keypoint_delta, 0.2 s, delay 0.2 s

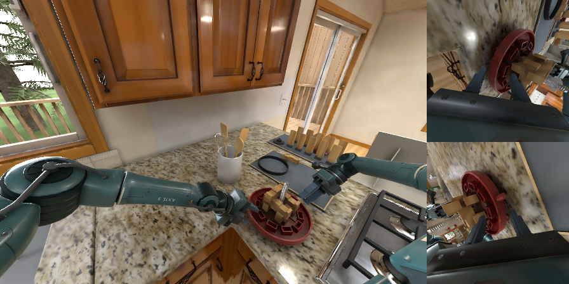R 362 461 385, -71 67 -20, 64 74 20, 52. L 124 460 315, 70 68 22, 65 -73 20, 52. Base. Camera 528, 0 48 88, 100 0 0

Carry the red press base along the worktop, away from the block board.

R479520491501502500502501500 L519521505501500498501500499
